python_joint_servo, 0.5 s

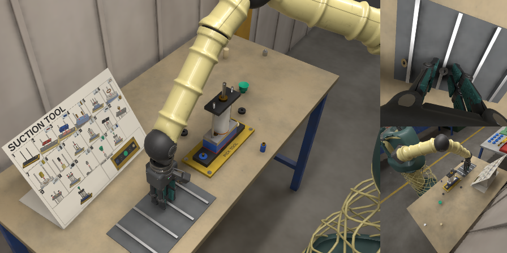R joints 111 5 39 86 -58 -47 -88, 786 48 30, 1 0 -100, 55 84 0, 32. Torso joints 630. Base. Camera 651 798 1058, 5 -72 -69, -100 -8 1
arm.servo_j([1.929, 0.094, 0.688, 1.509, -1.015, -0.822, -1.537])
arm.gripper.move(0.032)
torso.move(0.630)
base.move(0.000, 0.000, 0.000)

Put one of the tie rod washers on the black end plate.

arm.servo_j([1.924, 0.091, 0.685, 1.506, -1.018, -0.815, -1.536])
